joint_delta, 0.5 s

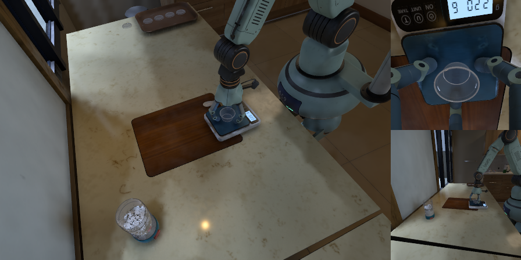R joints -7 13 128 -3 28 -46, 343 44 50, 0 0 -100, 58 82 0, 56, tips 0 -37 146, 31 18 146, -31 18 146. Torso joints 167. Camera 606 503 659, -17 -58 -79, -92 38 -8

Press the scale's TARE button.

R512428496524602482514t500493500i506504500m494504500
